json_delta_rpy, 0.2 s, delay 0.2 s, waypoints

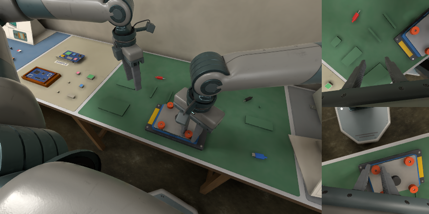R 377 70 54, 0 0 -100, 29 96 0, 33. L 459 348 104, 0 0 -100, -45 -89 0, 60. Base. Camera 121 39 514, 54 30 -79, 48 -88 0

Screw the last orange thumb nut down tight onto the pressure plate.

{"right": {"position": {"x": 0.4, "y": -0.1, "z": 0.7}, "rotation": {"roll": 0.0, "pitch": -0.3, "yaw": 58.3}}, "left": {"position": {"x": -0.6, "y": -0.2, "z": -0.2}}, "base": {"forward": 0.0, "left": -0.2, "turn_left": 0.0}}
